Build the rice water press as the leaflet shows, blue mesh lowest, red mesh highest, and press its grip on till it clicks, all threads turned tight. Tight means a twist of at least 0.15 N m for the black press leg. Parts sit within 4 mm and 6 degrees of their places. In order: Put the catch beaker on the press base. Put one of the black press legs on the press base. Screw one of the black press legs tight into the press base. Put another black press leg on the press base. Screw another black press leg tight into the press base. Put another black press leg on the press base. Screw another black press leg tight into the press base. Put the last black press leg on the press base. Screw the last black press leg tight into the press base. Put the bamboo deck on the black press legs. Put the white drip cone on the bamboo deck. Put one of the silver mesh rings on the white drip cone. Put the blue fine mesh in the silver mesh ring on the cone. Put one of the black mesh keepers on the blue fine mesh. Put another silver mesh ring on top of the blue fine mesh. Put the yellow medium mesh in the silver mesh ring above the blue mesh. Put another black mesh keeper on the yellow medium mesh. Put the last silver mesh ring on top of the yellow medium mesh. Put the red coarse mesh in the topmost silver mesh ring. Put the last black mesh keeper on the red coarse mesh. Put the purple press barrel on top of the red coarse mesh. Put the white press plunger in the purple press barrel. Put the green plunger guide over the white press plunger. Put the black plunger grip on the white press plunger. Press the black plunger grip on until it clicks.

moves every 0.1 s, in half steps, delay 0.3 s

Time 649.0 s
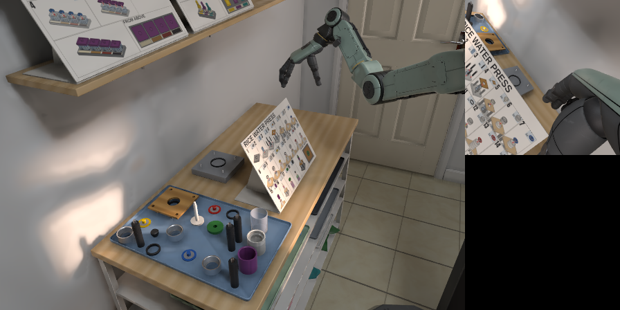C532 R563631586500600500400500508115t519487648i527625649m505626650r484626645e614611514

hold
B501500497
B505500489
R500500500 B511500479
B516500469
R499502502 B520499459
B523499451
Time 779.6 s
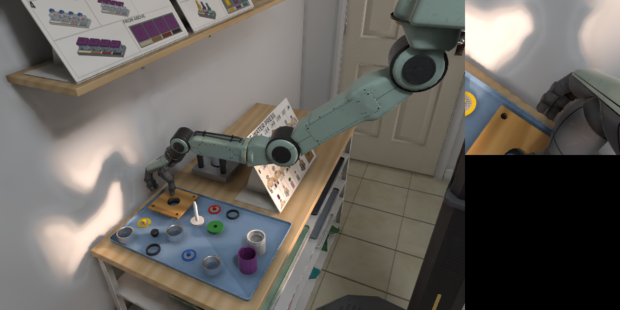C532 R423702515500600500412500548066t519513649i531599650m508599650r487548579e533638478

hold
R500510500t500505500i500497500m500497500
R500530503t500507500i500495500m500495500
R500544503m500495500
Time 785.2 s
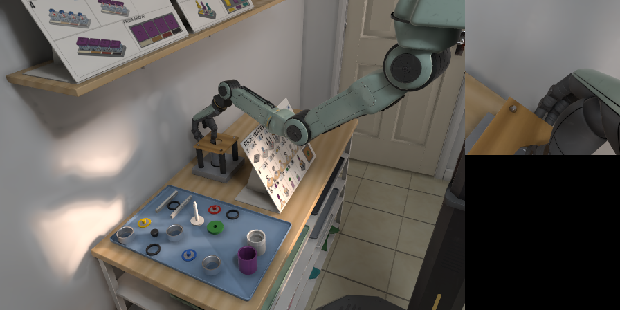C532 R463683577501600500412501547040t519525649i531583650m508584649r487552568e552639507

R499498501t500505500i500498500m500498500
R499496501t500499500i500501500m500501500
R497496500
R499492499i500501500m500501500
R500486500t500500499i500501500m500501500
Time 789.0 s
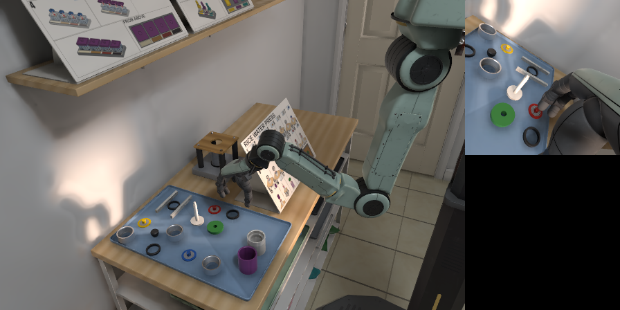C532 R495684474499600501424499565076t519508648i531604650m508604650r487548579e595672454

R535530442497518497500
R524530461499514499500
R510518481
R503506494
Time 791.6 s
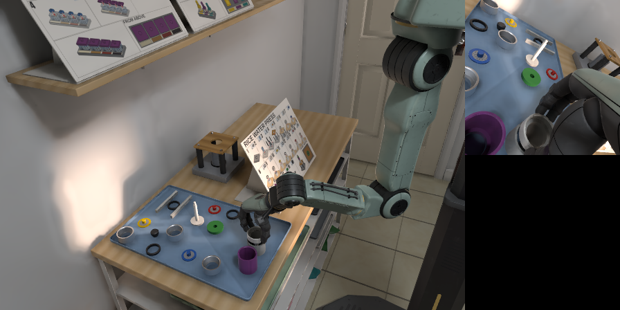C532 R508697450500600500440500580051t520521649i530591650m508591650r487549574e606672453

Rr500501497
hold
R499496504
R488482521500502500500r500502499
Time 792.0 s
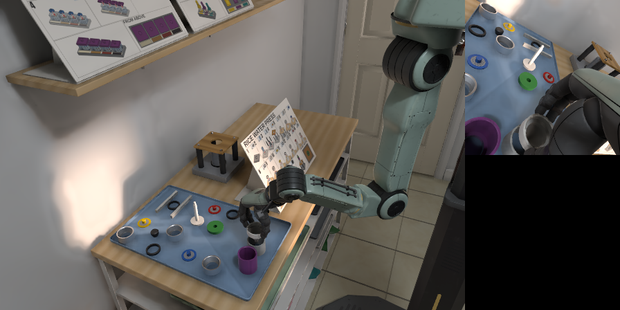C532 R508693450500600500440500580051t520520649i531590650m508591650r487549571e604672453

R478468543
R464462566500502500500
R456464583
R453464591500502500500
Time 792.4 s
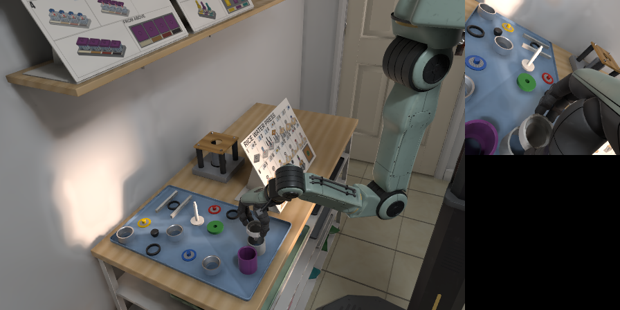C532 R507691452500600500441500580051t520520649i531590650m508591650r487550568e603672452

R452464593
R452464593
R455464593
R456464594
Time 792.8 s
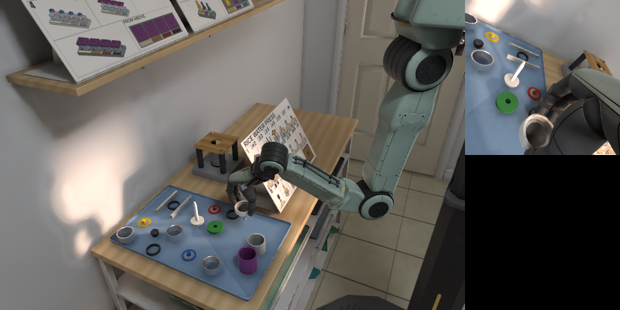C532 R498683469500600499442501581051t520520649i531590650m508591650r487552568e592671452

R457466595
R460466595
R462466597
R466468598
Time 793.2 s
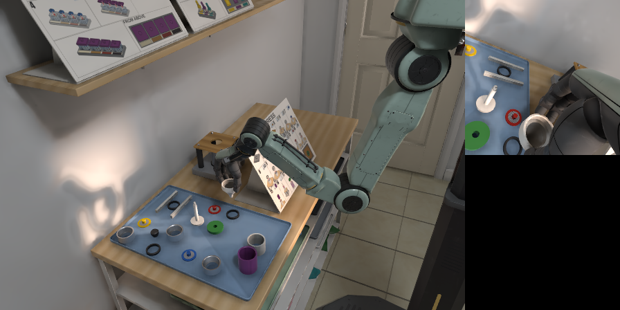C532 R488675490500600499442501581051t520520649i531590650m508591650r487552568e578668458

R472472601503498503500
R477476604
R482478605501498501500
R483484606
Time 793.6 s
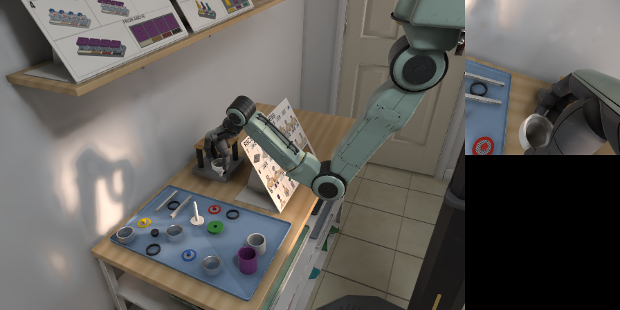C532 R479668511501600499442501581051t520520649i531590650m508591650r487552568e565663467

R486490606
R493496608
R496502608
R499510605
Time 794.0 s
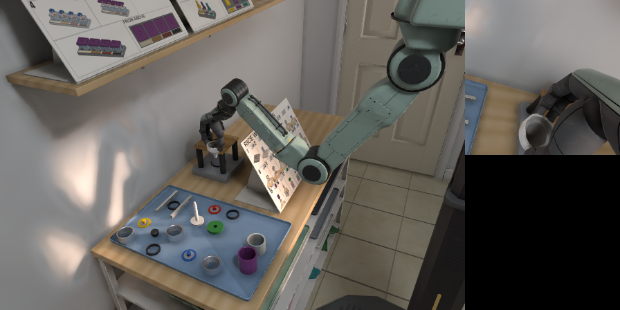C532 R475663535500600499440501580051t520520649i531590650m508591650r487552568e557656480

R500514598
R501518579
R502520552
R500516523
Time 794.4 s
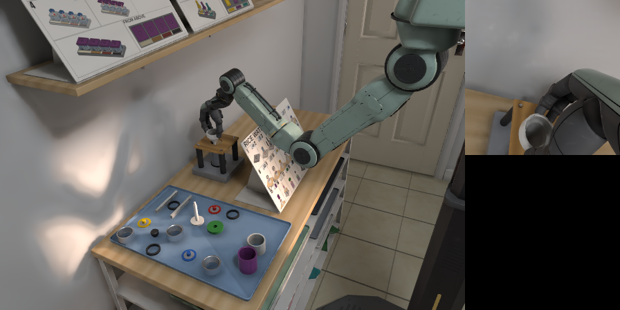C532 R473664559500600499440501580051t520520649i531590650m508591650r487552568e554649492

R499506504
hold
hold
hold
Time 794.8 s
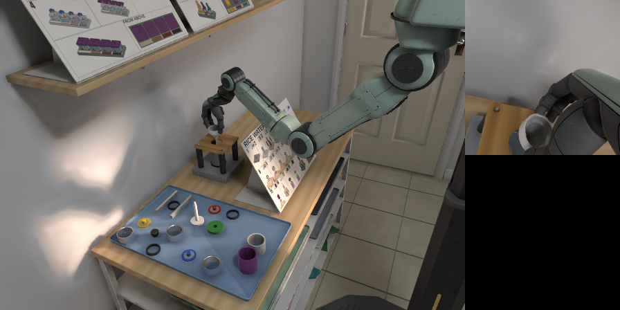C532 R474667572500600499440500580051t520520649i531590650m508591650r487552568e554646499

hold
R501514499
R500530497
R500534497
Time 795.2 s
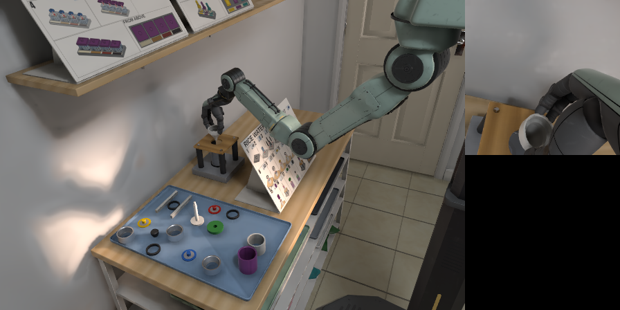C532 R474667571500600500440500580051t520520649i531590650m508591650r487552568e554646498

R500530497
R501524499
R501518499
R500514500
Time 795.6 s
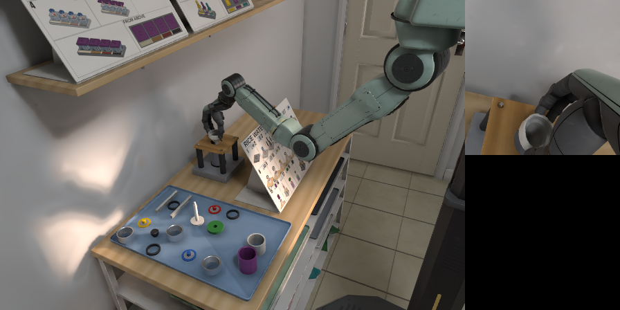C532 R474673571500600500440500580051t520520649i531590650m508591650r487552568e556648497

R500514500
R500514500
R501512499
R501506499
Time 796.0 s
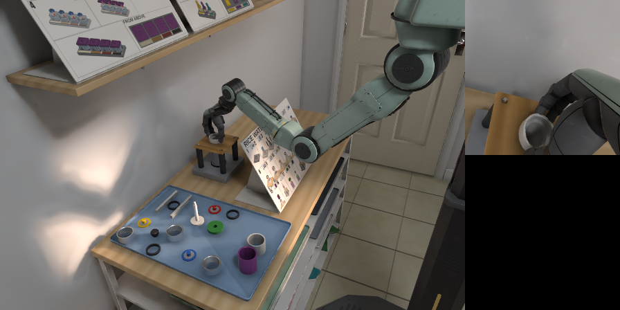C532 R474677571500600500440500580051t520520649i531590650m508591650r487552568e557649496

R500502500
hold
hold
R500500500t501507499i499497499m500497499
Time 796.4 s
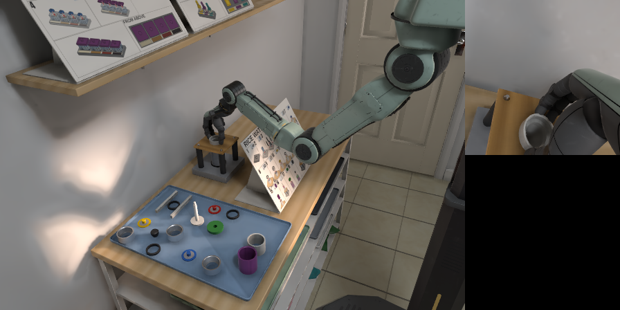C532 R474679571500600500440500580051t520520649i531590650m508591650r487552568e557650496

Rt500501500i500500501m500499500
R500498500t500499500i500501500m500501500
R500496500
R500492500t500499500i500501500m500501500
R500486500t500499500i500501500m500501500
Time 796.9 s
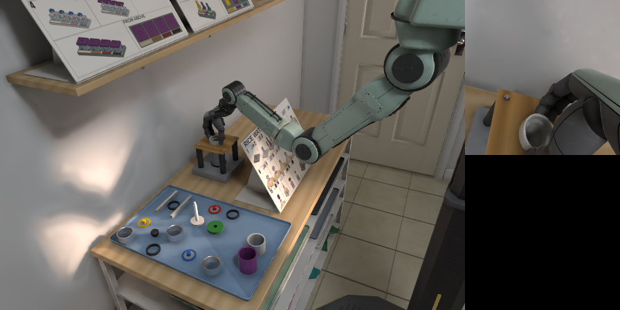C532 R474679571500600500440500580053t520519649i531591651m508591650r487552568e557649496

R500474500t500495500i500505500m500505500r500500501
R500464500t500494500i500508500m500507500r500498505
R500464500499500499500t500496500i500506500r500499506
R500470500r500499506
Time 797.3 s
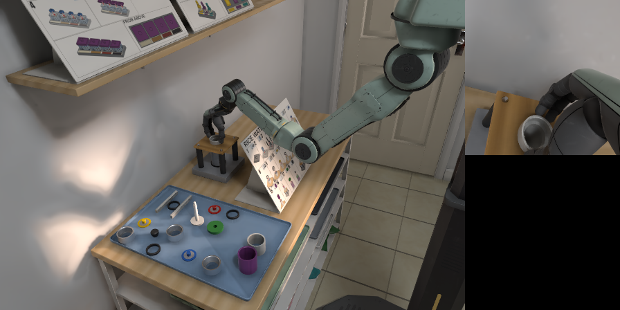C532 R474677571500600500440500580056t519518649i531592650m508593650r487552568e557649496

R500482500r500499506
R500494500r500498505
Rr500499504
hold
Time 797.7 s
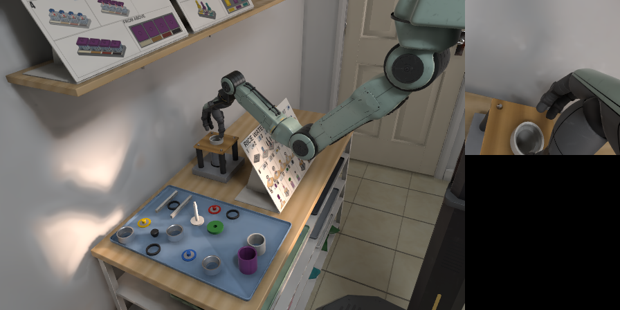C532 R474670571500600500440500580067t519513649i531599650m508599650r487550575e555647497

R499500496t500498500i500502500m500502500r500500501
R490500473t500495500i500505500m500505500
R478502448
R469504425
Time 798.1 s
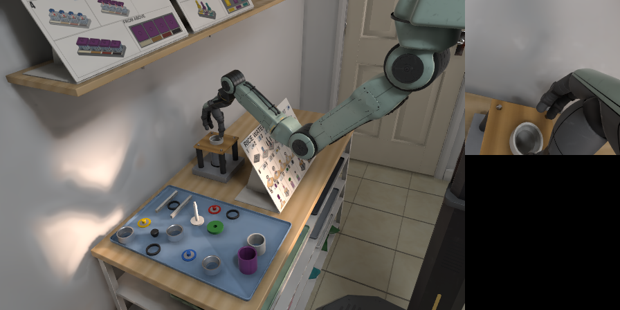C532 R474669571500600500440500580067t519513649i531599650m508599650r487549580e555647498

R465506410
R463510403
R462512404
R463514406
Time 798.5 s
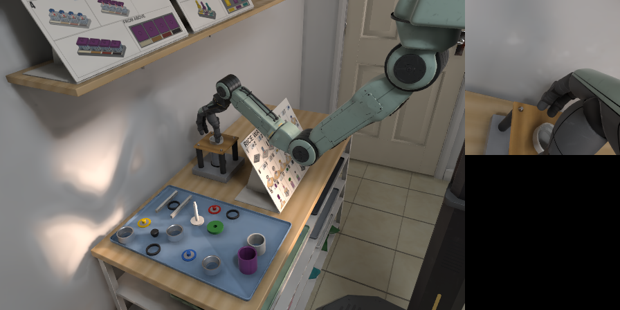C532 R469670558500600500440500580076t519508649i531604650m508604650r487549580e554649492

R465516407
R465518404500500500500
R466520403
R466522406
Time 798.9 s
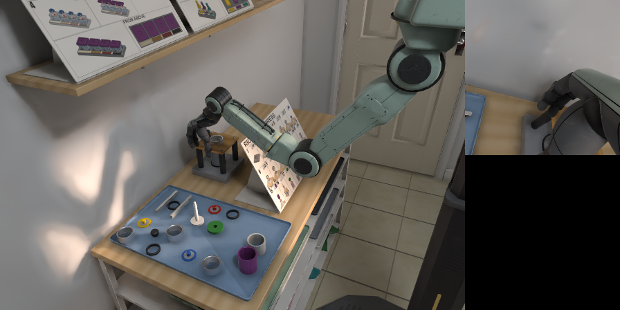C532 R461673536500600500441500580076t519508649i531604650m508604650r487549580e552652481

R468526407
R469530406
R469532406
R472534408
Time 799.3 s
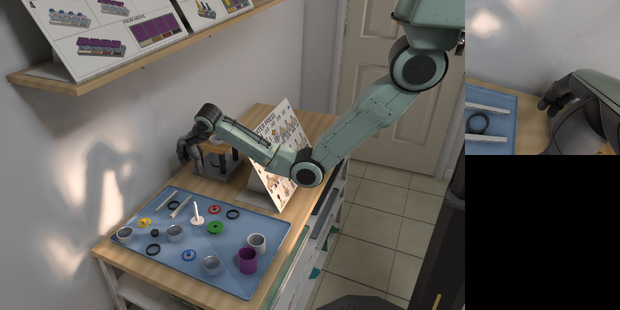C532 R453677515500600500441500581076t519508649i531604650m508604650r487549580e550654471

R473538410
R475542411
R475546411
R478550417
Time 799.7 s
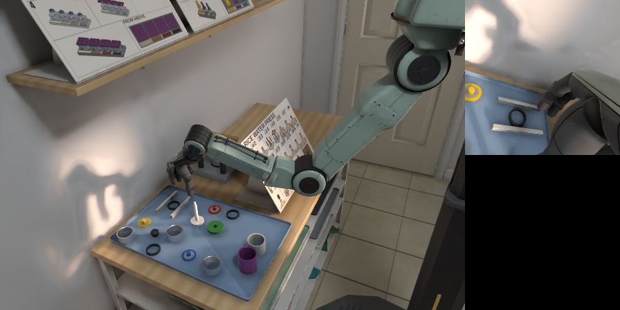C532 R447685494500600500441500581076t519508649i531604650m508604650r487549580e549655462

R482552424
R488546444
R492536465
R496520485
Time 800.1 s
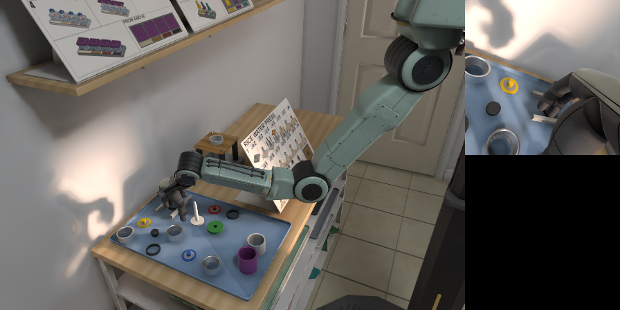C532 R442696475500600500441500581077t519508649i531604650m508604650r487549580e548654454

hold
hold
R500520500t500502500m500498500
R500540500t500505500i500497500m500495500
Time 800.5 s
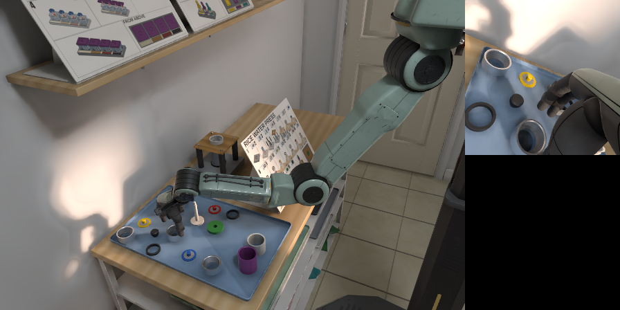C532 R440702468500600500441500580077t519508649i531604650m508604650r487549580e547654450

R500540500t500505500
R500528500t500504500i500497500m500495500
R501514501t500504500i500496500m500495500
Rt500504500m500495500
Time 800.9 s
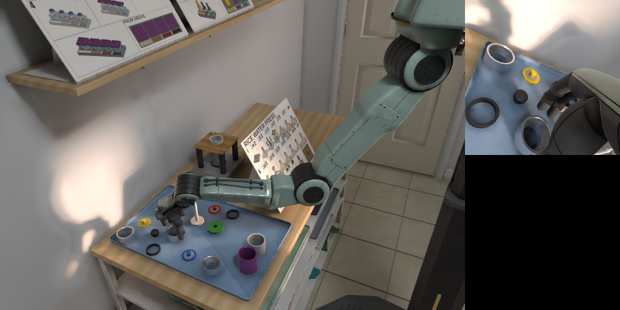C532 R440708468500600500441500580071t519511649i531602650m508601650r487549580e547654451

R500500500t500504500i500496500m500495500
Rt500504500i500495500m500495500
Rt500504500m500495500
Rt500504500i500495500m500498500
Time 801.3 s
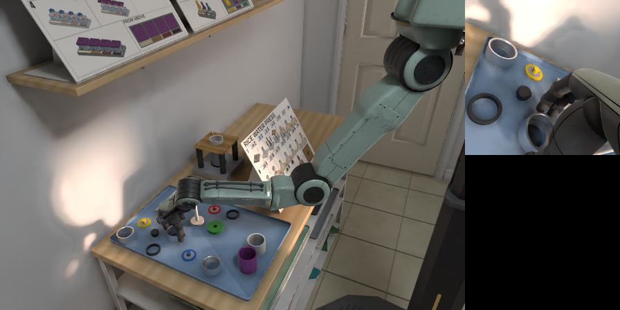C532 R440710469500600500441500580062t520516649i531598650m508595650r487549580e548654451

Rt500499500i500494500m500500499
Ri500494500
R500494500i500493500
R500488500t500505499i499498499m500498500
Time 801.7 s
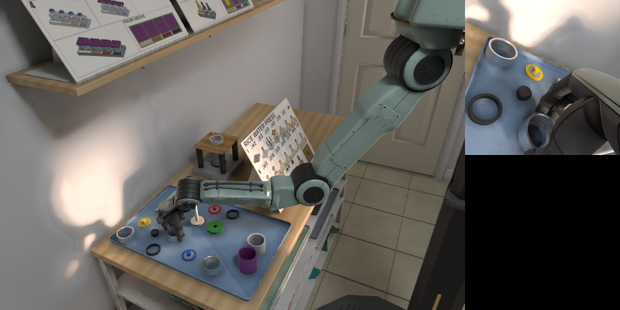C532 R440711468500600500441500580054t520519649i531592650m508592650r487549580e548654451

R500482500t501511499i499498499m500496500r500500497
R500480500t501516498i499496499m500494499r500500496
R500488500
Ri500492499m500493499r500500497
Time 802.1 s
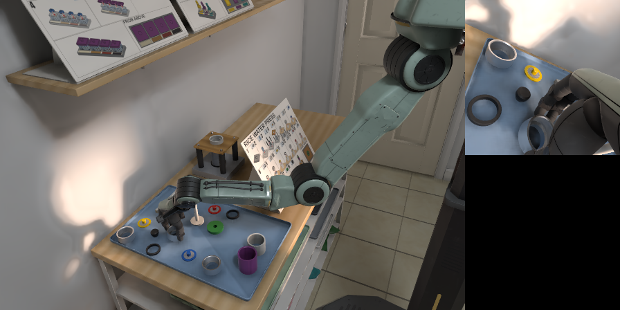C532 R440709468500600500441500580052t519518649i531588650m508591649r487549580e548654451

Rr500500497
Rr500500497
R501494504i499493499m500493498r500500497
R500480523r500501497
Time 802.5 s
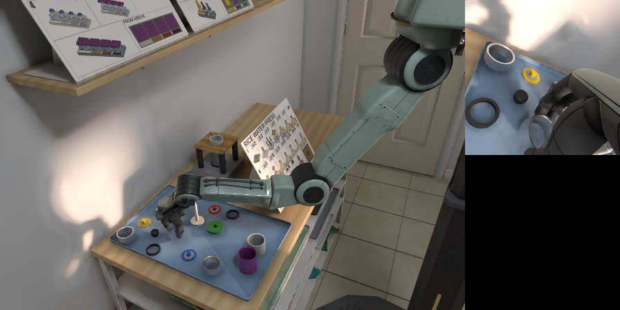C532 R440707468500600500441500580050t520520649i531589650m508591650r487549575e547654451

R499464544
R501454568500502500500r500501497
R504450588
R508450595
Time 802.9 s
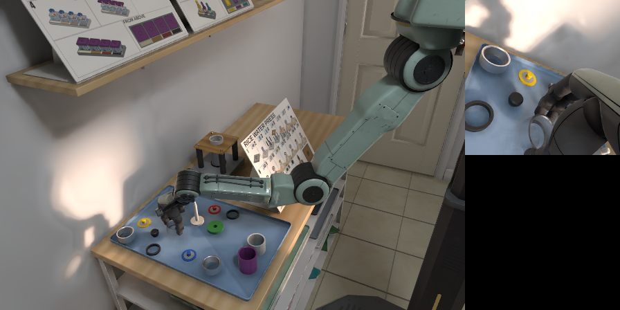C532 R440704472500600500441500580050t520520649i531588650m508590650r487549571e547654451

R511450595r500502498
R517450595501502501500
R521452593
R527452590
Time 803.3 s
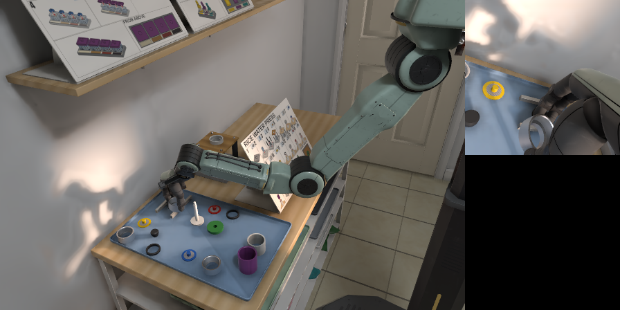C532 R441693491500600500441500581050t520520649i531588650m508590650r487550569e546653459

R529452590501500499500
R534454589
R539454589500498500500
R542456589
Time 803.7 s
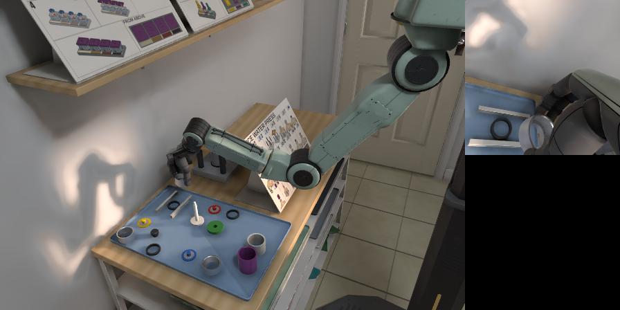C532 R446682511499600500442499581050t520520649i531588650m508590650r487552567e547652467

R545460589
R548468588
R549474590501500499500
R549478593
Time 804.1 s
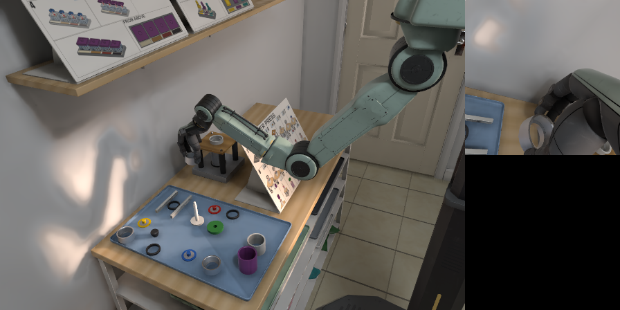C532 R455673531499600500441500581050t520520649i531588650m508590650r487552567e548651477

R547484593
R544494593
R541502590500500500500
R531510572
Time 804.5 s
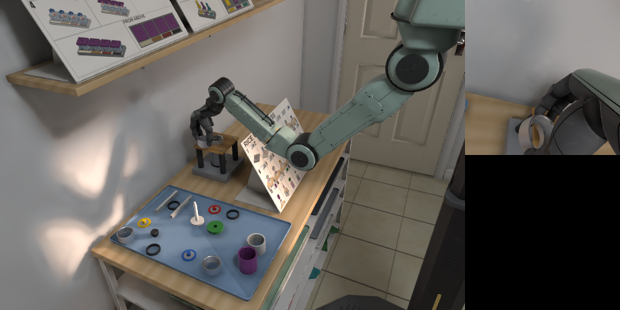C532 R465667552500600500441500581050t520520649i531588650m508590650r487552567e551650487

R518514548
R509510523
hold
hold
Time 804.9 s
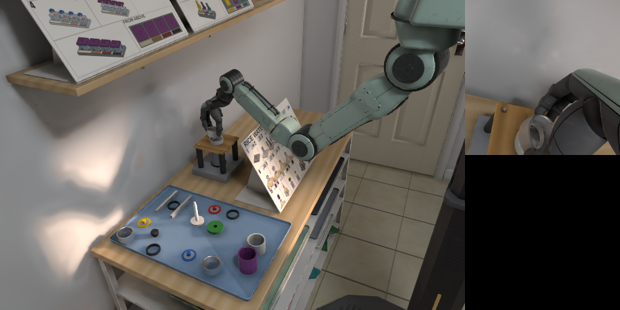C532 R473668569500600500441500580050t520520649i531588650m508590650r487552567e554647497

hold
R499504499504500493500
R497510497510500487500
R494510494513500484500
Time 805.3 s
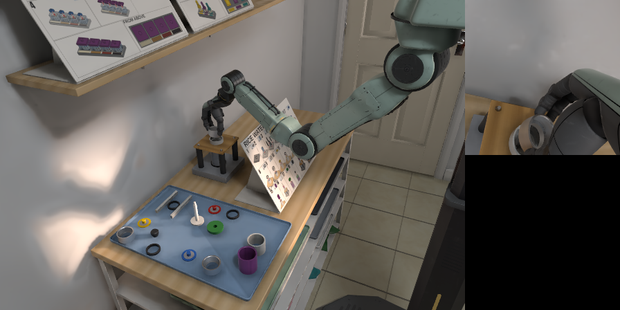C532 R473669571500600500441500580050t520520649i531588650m508590650r487552567e555647498

R496510493513500484500
R499510496510500490500
R499514499506500494500
R500516500
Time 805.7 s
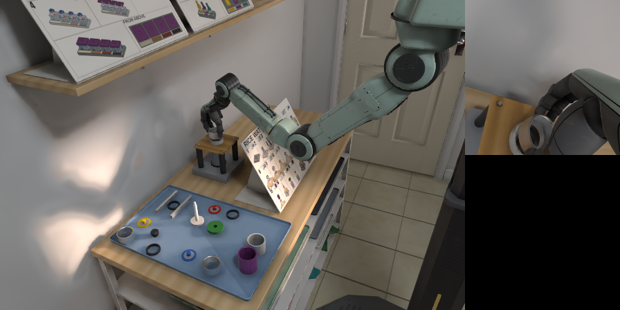C532 R473671571509599507441500580050t520520649i531588650m508590650r487552567e553646496

R499514499
hold
hold
hold
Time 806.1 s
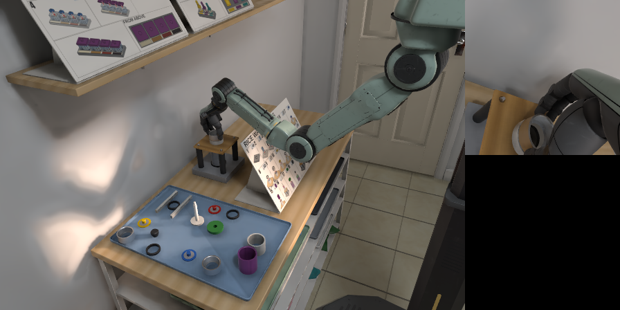C532 R473674570513599511441499581050t520520649i531588650m508590650r487552567e552647494

hold
Rt500510499i500496499m500495498
Rt500503500i500498500m500498500
R500500500t500499500i500501500m500501500
R500498500
